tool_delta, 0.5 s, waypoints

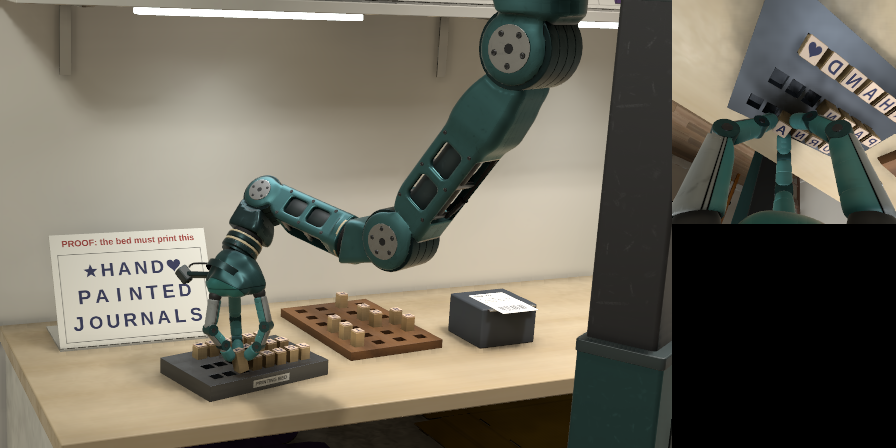R -125 590 1683, 8 99 -10, 77 0 64, 18, tips 0 -17 152, 15 8 152, -15 8 152. Base. Camera 649, 1 22 98, 100 -5 0

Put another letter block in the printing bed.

R499501503502503500485t500504498i493496496m508496496 B500500500
